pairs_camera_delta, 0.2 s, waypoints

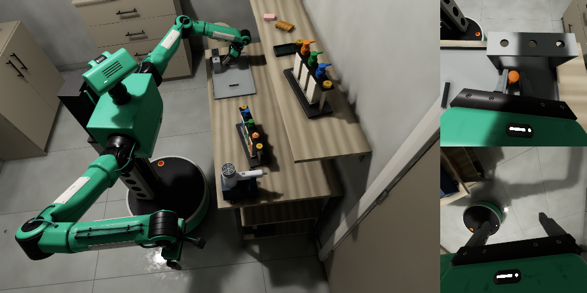R -127 329 908, 10 56 82, -11 83 -55, 110. L 30 -555 1816, -57 48 66, 6 -78 62, 25. Base. Camera 1250, -10 -56 -82

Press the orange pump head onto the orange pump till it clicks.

R: position x=+0 y=+0 z=+0 rotation rx=+0.0 ry=+0.1 rz=-0.1 | L: position x=+31 y=+27 z=-38 rotation rx=-1.5 ry=+12.6 rz=+4.4 grip=-8 | base forward=+0 left=+0 turn_left=+0.0
